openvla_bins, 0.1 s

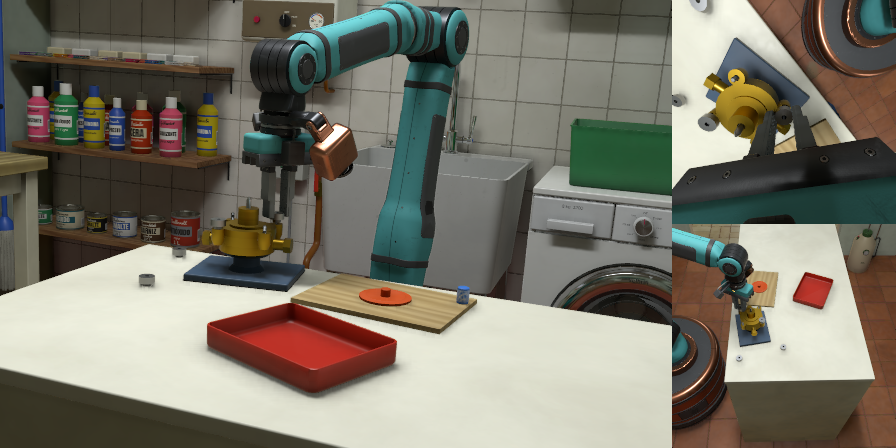R -94 -23 1285, -6 98 21, 76 -9 65, 22. Camera 351, 6 -98 -21

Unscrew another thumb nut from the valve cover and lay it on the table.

128 128 128 128 126 128 0
